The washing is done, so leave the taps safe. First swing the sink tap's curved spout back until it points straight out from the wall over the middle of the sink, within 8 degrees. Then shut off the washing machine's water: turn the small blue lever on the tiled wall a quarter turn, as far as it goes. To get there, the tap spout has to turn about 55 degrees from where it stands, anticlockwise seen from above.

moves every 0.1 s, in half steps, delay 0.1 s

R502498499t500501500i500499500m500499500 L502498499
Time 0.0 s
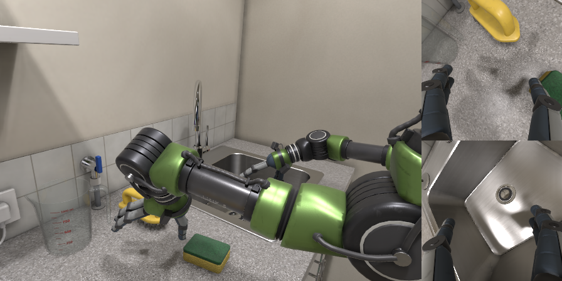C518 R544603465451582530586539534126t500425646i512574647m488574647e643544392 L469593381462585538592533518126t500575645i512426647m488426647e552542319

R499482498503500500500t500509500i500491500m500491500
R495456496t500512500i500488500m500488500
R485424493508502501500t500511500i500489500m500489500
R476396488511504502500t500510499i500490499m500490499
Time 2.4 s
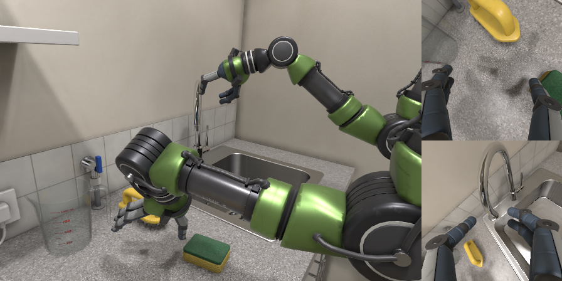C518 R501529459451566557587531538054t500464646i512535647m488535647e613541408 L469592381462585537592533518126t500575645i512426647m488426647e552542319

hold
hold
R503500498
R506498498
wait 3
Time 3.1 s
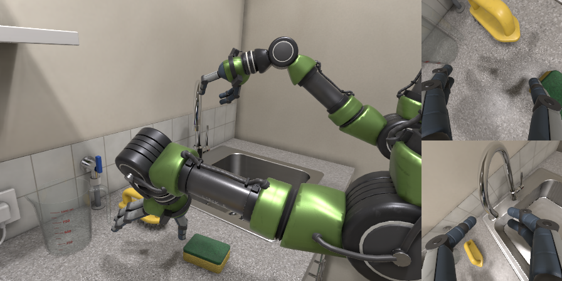C518 R501529459451566557587531538054t500464646i512535647m488535647e614541408 L469592381462585537593533518126t500575645i512426647m488426647e552542319

R501500502t500501500i500499500m500499500
R491504511t500505500i500495500m500495500
R479508525
R463514541t500505500i500495500m500495500
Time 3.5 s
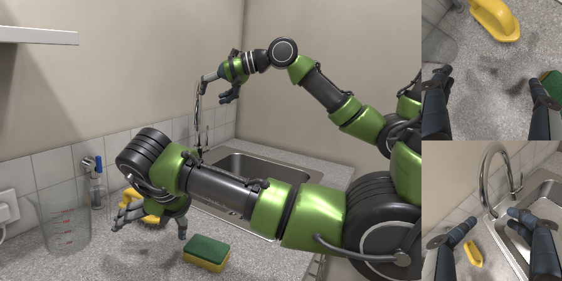C518 R501529460451566557587531538049t500467646i512533647m488533647e613541408 L469592381462585537593533518126t500575645i512426647m488426647e552542319

R454518553t500505500i500495500m500495500
R452518557500498500500t500503500i500498500m500498500
R457516553t500510497i500493498m500493498
R468512541t500507500i500493500m500493500
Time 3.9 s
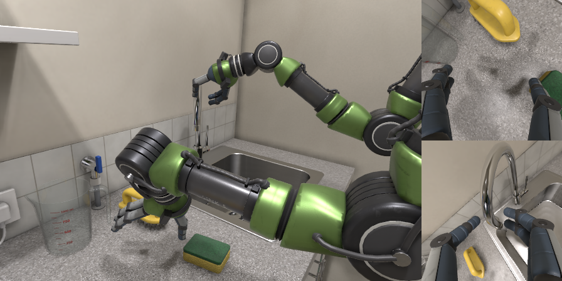C518 R493532469451567557587531539040t500472646i512528647m488528647e607539412 L469593381462585537593533518126t500575645i512426647m488426647e552542319

R478508528t500508500i500491500m500491500
R489504515t500508498i500494499m500494499
Rt500517493i500488496m500488496
Rt500522488i500484493m500484493
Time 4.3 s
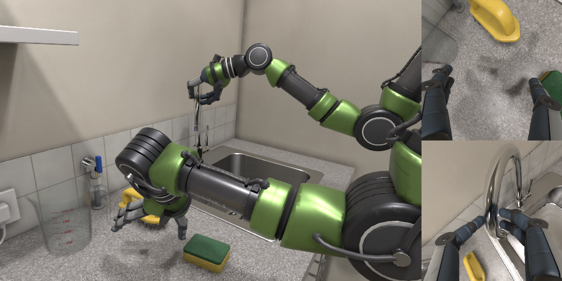C518 R489534473451566556587531539021t500481644i512519646m488520646e603537415 L469592381462585537593533518126t500575645i512426647m488426647e552542319

R503498500t500518491
Rt500520491i500484494m500481493
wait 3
R503494498
hold
hold
R520494500502492499500 L500474503504494499500t500496500i500504500m500504500
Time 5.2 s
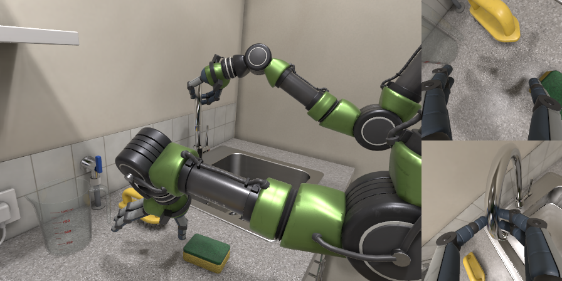C518 R489534474451567556587530539016t500485642i512517644m488519645e603537415 L469593381462585537593533518126t500575645i512426647m488426647e552542319

R537496503500484497500 L496448508512486499500t500488500i500512500m500512500
R560496508501472494500 L489414515518478497500t500488500i500512500m500512500
R575496512500464493500 L483396524522472496500t500489500i500511500m500511500
R583496519501458492500 L474386539525468497500t500489500i500511500m500511500
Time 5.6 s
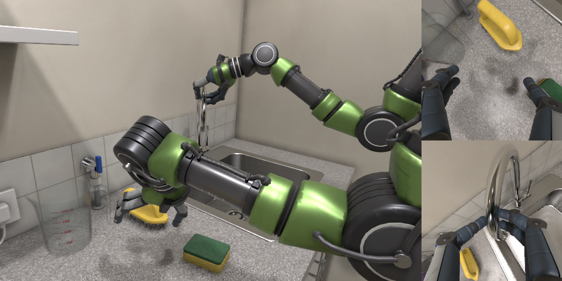C518 R494534474447568552583528547016t500485642i512517645m488519645e606538416 L467584383460583540591531528109t500564646i512438647m488438647e552542319

R585494525504456492500 L465388550525466497500t500489500i500511500m500511500
R582494532504456492500 L452398564525466497500t500489500i500511500m500511500
R579496537504456492500 L444410573525466497500t500489500i500511500m500511500
R576494544504456492500t500518493i500482493m500479492 L435428581528466497500t500494500i500504500m500504500
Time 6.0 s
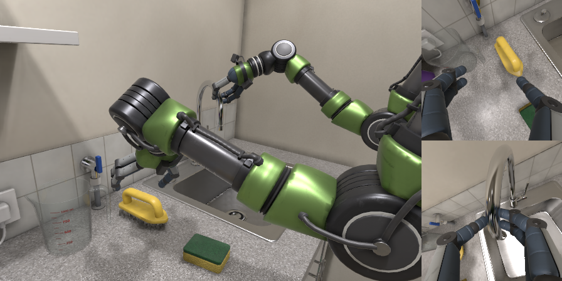C518 R507534478439569539570524567016t500486642i512518645m488519646e612539418 L461566391454578542584524548083t500551646i512450647m488450647e548540321

R572496549504458492500 L430444588528466497500t500493500i500505500m500505500
R567496552506460491500 L426464593528466497500t500498500
R560496553507462493500 L421482596528466497500t500496500i500504500m500504500
R548496547505468494500t500516493i500483493m500480491 L421502592525466497500t500494499i500505499m500505499
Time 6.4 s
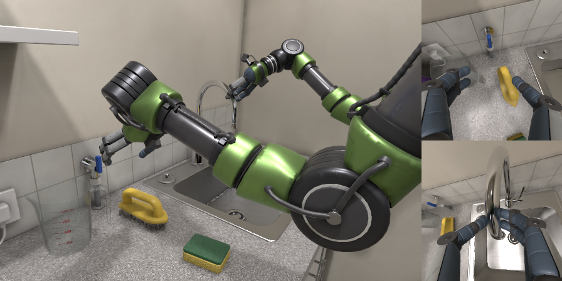C518 R518534486434571525553519583015t500486642i512517646m488519646e613538426 L449558406447573544573513567071t500544646i512456647m488456647e540537327

R539494536504476495500t500512495i500488495m500485494 L424516582523468498500t500483498i500512499m500512499
R527494520502486496500t500504499i500496499m500495499 L437524563520474498500t500496500i500504500m500504500
R519494506t500499500i500501500m500501500 L454524543517480500500t500504500i500498500m500498500
Rt500498500i500502500m500502500 L474518522510488500500
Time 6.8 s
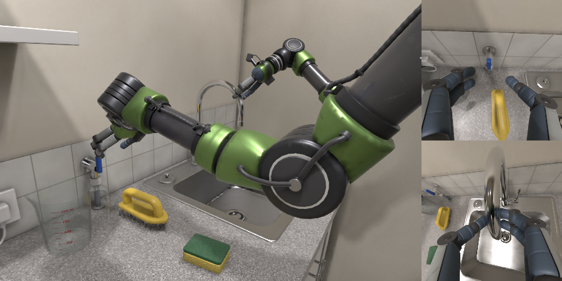C518 R523534492433572518541516590016t500486643i512518646m488520646e612535433 L437559419442569543562503578052t500533645i512464646m488464646e532532335

R508496494500500500500t500497500i500503499m500503499
Rt500497499i500503499m500503499
Rt500497500
Rt500498500m500501500
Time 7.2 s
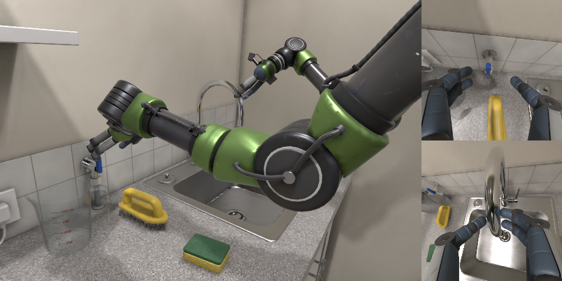C518 R525533491433572517540516590024t500482643i512522646m488524646e612535434 L434562422440567543558500581065t500541645i512459646m488459646e530530336

hold
Rt500497501i500501500
Rt500496502i500502501
R499500496t500495502 L502496496
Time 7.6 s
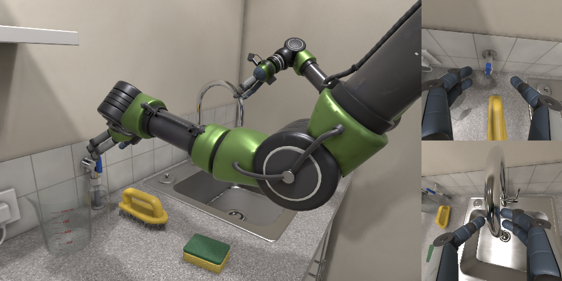C518 R524533492433572517540516590026t500480643i512523646m488525646e612535434 L434562422440567543558500581065t500542645i512459646m488459646e530530336

Rt500496502
R499500496t500497501 L502496496
hold
hold
R524494492t500492500i500508500m500508500 L491508504t500495500i500505500m500505500
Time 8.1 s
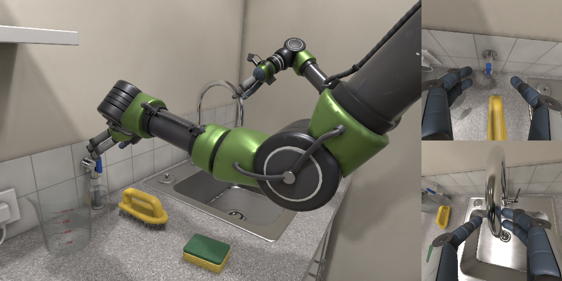C518 R524534491433572517541516590033t500475645i512525647m488525646e612535434 L434562422440567543558500581065t500542645i512459646m488459646e530530336

R553490484t500484500i500516500m500516500 L479518512
R588488476t500477500i500523500m500523500 L466530522t500495500i500505500m500505500
R611488469t500478500i500522500m500522500 L462534525t500496500i500505500m500505500
R624492467m500515500 L463534527t500494500i500505500m500505500
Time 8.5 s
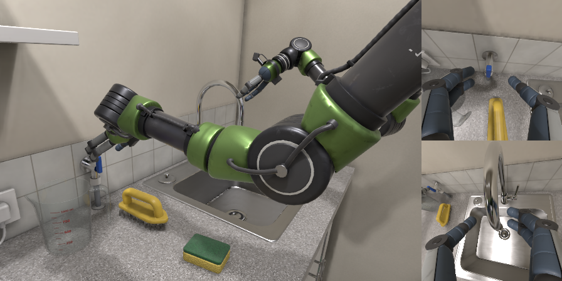C518 R530533490433572517541516590060t500461646i512538647m488538646e616537432 L431564424440567543558500581057t500537645i512463646m488463646e528528338

R621496467 L468528528t500498500i500503500m500503500
R603500472 L481518528t500494499i500505500m500505500
R578502478 L493506527t500501500i500500501m500500501
R547502486 L506498525494506505500i500499500m500499500
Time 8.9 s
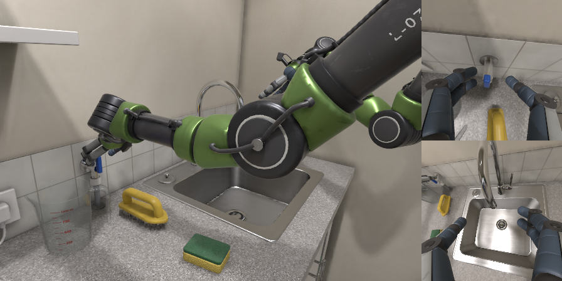C518 R549532485433572518541516590089t500446645i512552647m488552647e624540424 L425570428440567543558500581048t500533645i512468646m488468646e521522343

L516496523487514509500
R509500496 L522498521481520514500i500499500m500499500
L526502518479524515500
L526506518477526516500
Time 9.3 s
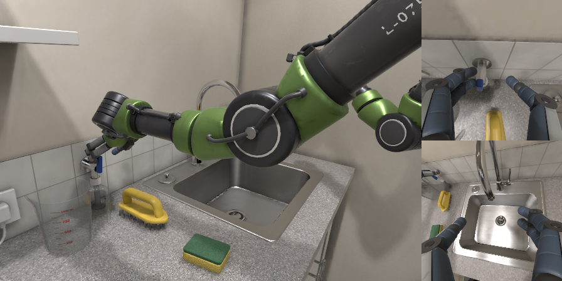C518 R555532483433572517541516590089t500446645i512552647m488553647e627541422 L427570433439567543563507578050t500534645i512467646m488466647e520520346

L527510517477526516500
L526514516476526518500m500502500
L525518514477526516500
L521520512477526516500
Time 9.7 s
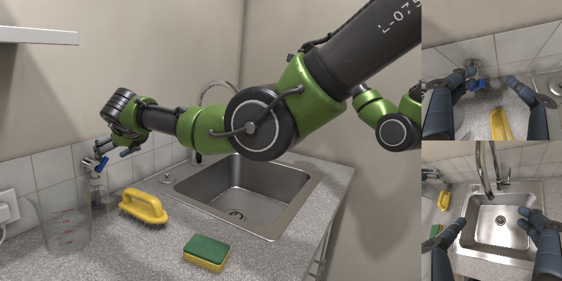C518 R555532483433572517541516590089t500446645i512552647m488553647e627541422 L430571436439567543571521568050t500534645i512467647m488466647e521519348

L519524509478524514500
L516526506478522514500
L514526502481520511500m500502499
L508522501487514509500
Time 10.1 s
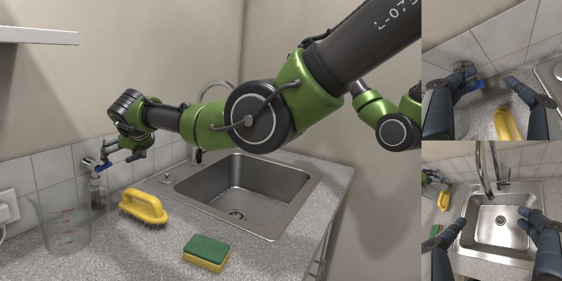C518 R555532483433572517541516590089t500446645i512552647m488553647e627541422 L434575438439567543577537552050t500534645i512467647m488467647e521518351

L506520498
hold
Lm500505500
Lm500506500
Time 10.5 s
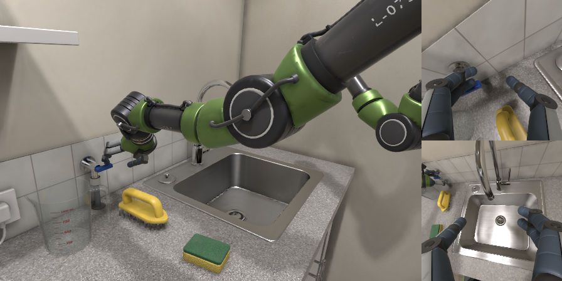C518 R555532483433572517541516590089t500446645i512552647m488553647e627541422 L434578439439566543578544544051t500534645i512467647m488464646e520517352

Lm500507500
Lm500508500
hold
L505496494m500509500
L509474491m500509500
L523452481505496494500t500510500i500491500m500499500
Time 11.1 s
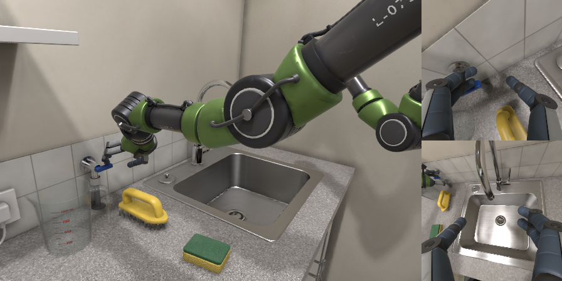C518 R555532483433572517540516590089t500446645i512552647m488553647e627541422 L434578439438566543578544544051t500534645i512467647m488464647e520517352

L546430464509490491500t500516500i500484500m500490500
L570424447515484489500m500484500
L588432437519480489500m500487500
R502498496 L596448431522478486500
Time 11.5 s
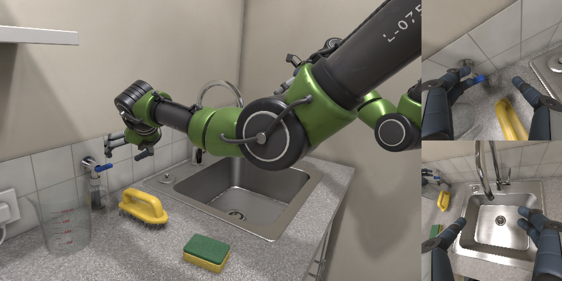C518 R555532483433572517540516590089t500446645i512552647m488553647e627541422 L438571436439567543578541547068t500545645i512457647m488461647e527525347

L596462431522478486500
L586472438518480487500
L570480450515484489500
L547486466510490493500
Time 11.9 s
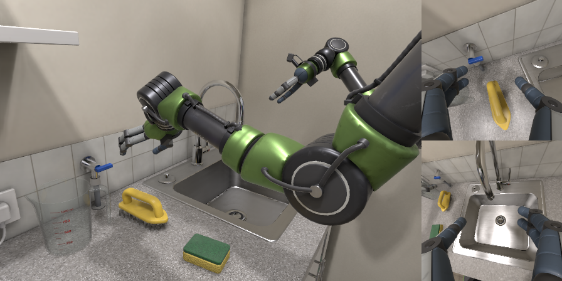C518 R555532483433572517540516590089t500446645i512552647m488553647e627541422 L455562424439567543574528562081t500550645i512451647m488452647e542536335

L526492481
hold
hold
hold
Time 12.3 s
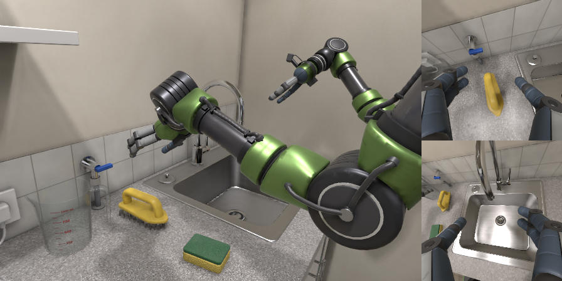C518 R555532483433572517540516590089t500446645i512552647m488553647e627541422 L461560420439567543572523566081t500550645i512451647m488452647e547539330

hold
hold
hold
hold
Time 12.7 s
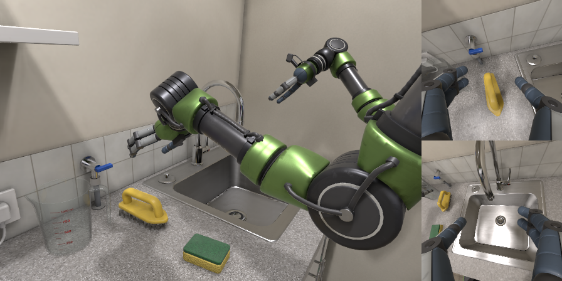C518 R555532483433572517540516590089t500446645i512552647m488553647e627541422 L461560420439567543572523566081t500550645i512451647m488452647e547539330

hold
hold
hold
hold
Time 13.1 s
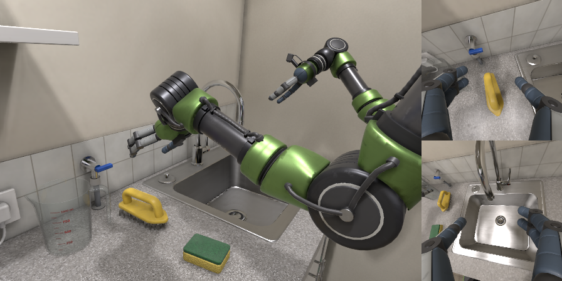C518 R555532483433572517541516590089t500446645i512552647m488553647e627541422 L461560420439567543572523566081t500550645i512451647m488452647e547539330

done
